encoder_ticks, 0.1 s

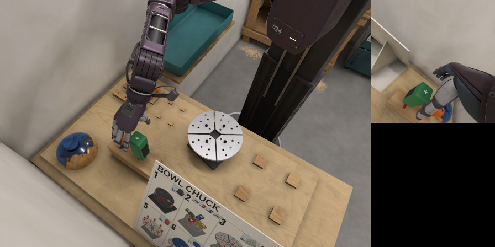R joints 93 21 -99 64 74 -53 37, 671 -55 266, 0 0 -100, 97 24 0, 81, tips 12 -10 103, 18 90 104, 3 90 106, -10 88 103, -24 86 87. Torso joints 794. Base. Camera 782 266 854, -35 -38 -86, -75 66 2
3107,2284,927,2779,2891,1442,2473,81,12,-10,103,18,90,104,3,90,106,-10,88,103,-24,86,87,794,0,0,2048

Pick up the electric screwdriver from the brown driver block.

3080,2278,921,2771,2878,1468,2469,77,12,-4,104,17,85,105,3,85,105,-10,83,102,-24,83,88,803,0,0,2048
